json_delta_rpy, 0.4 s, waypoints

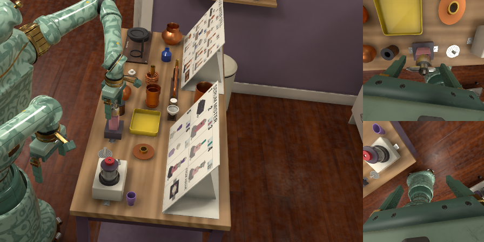R 401 -129 1000, 0 0 -100, 0 -100 0, 110. L 382 304 883, 1 -1 -100, 5 -100 1, 86. Base. Camera 1005 -924 2066, -21 72 -66, 92 37 11

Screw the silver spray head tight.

{"right": {"position": {"x": 0.3, "y": 0.5, "z": -0.2}}, "left": {"position": {"x": -1.6, "y": 0.5, "z": 0.2}, "rotation": {"roll": 0.2, "pitch": -0.1, "yaw": 56.5}}}
